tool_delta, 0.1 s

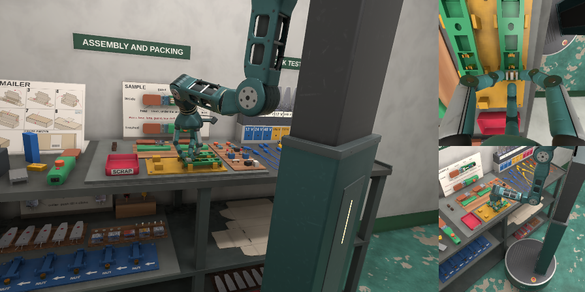R -89 284 891, 2 100 -2, -20 -1 -98, 26, tips 0 -25 152, 22 13 152, -12 7 153. Base. Camera 357, 2 27 96, 100 -8 0

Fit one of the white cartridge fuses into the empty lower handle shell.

R522483485500500513501t500500500i500500500m500500499 B500500500
